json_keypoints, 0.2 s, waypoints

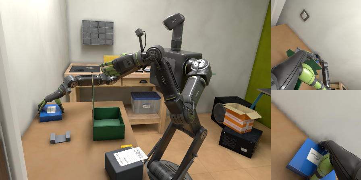R 713 -317 29, 11 -3 -99, 96 -24 11, 96, tips 16 -18 120, 21 113 121, 4 110 124, -12 109 120, -28 103 103. L 496 47 392, -7 -99 -14, -91 1 41, 96, tips 15 12 123, 21 -106 124, 4 -106 125, -13 -107 122, -28 -104 102. Base. Camera 928 815 547, -57 -76 -32, -81 58 5
{"right": {"points": [700.0, -313.3, 148.5, 656.8, -302.8, 22.8, 768.7, -330.7, 35.6], "thumb": [15.8, -18.2, 120.2], "index": [21.3, 112.7, 121.0], "middle": [4.2, 109.6, 123.9], "ring": [-12.3, 109.4, 120.0], "little": [-28.3, 102.9, 103.1]}, "left": {"points": [505.3, 165.8, 408.8, 443.5, 47.9, 415.8, 549.3, 46.6, 368.3], "thumb": [15.0, 12.0, 123.1], "index": [21.1, -105.6, 124.2], "middle": [4.0, -106.2, 125.3], "ring": [-12.6, -106.9, 121.5], "little": [-28.1, -104.4, 102.2]}, "base": [0.0, 0.0, 0.000]}

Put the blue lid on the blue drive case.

{"right": {"points": [703.6, -317.1, 146.7, 658.3, -303.9, 22.0, 770.4, -332.1, 32.3], "thumb": [14.0, -12.5, 121.3], "index": [21.3, 104.1, 123.9], "middle": [4.6, 105.7, 124.7], "ring": [-11.7, 106.3, 121.1], "little": [-28.3, 103.1, 103.0]}, "left": {"points": [505.4, 165.8, 408.7, 443.6, 48.0, 415.7, 549.4, 46.7, 368.2]}}
